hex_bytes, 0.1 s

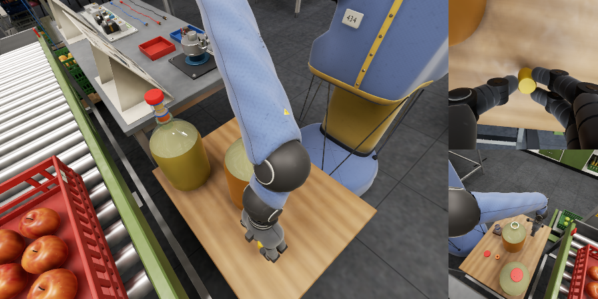R 27 644 170, 0 100 -1, 67 -1 -74, 16, tips 0 -17 177, 15 20 178, -15 21 178. Camera 708, -10 78 62, 99 12 0

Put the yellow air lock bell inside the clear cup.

8758477317FE7FD7F3FF08008008008008008008007F47FD
